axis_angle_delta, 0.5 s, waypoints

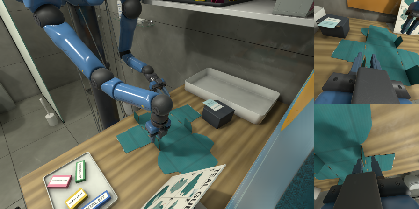R 630 -57 97, -20 2 -98, -11 -99 0, 28. L 425 187 97, 92 -10 -39, -11 -99 0, 28. Base. Camera 1010 -358 668, -61 50 -62, 63 77 0

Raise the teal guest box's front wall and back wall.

right position: 0.2 1.1 0.1; rotation: 0.01 1.00 0.01 2.2
left position: 0.0 0.1 0.0; rotation: -0.91 0.16 -0.37 0.1
base: 0.0 0.0 0.0
